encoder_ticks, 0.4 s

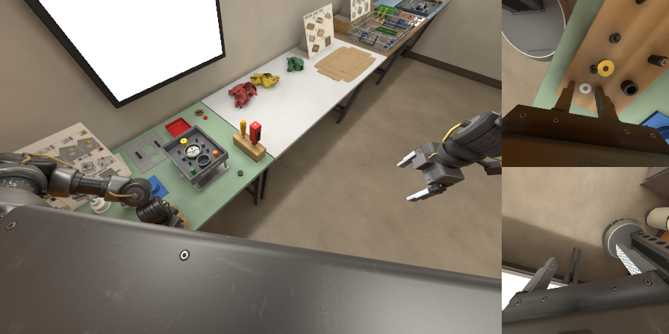R joints 115 64 -122 118 -77 5 -125, 419 -440 1128, 0 0 -100, -100 6 0, 110. L joints 47 60 -109 120 -44 -44 117, 233 356 838, 0 0 -100, 31 95 0, 38. Torso joints 914. Base. Camera 117 10 1595, 51 8 -86, 15 -99 0
3356,2781,658,3394,1173,2105,627,110,2583,2729,807,3408,1550,1550,3374,38,914,0,0,2048

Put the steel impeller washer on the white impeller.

3356,2780,658,3393,1173,2105,627,110,2581,2728,807,3406,1553,1550,3371,0,914,0,0,2048
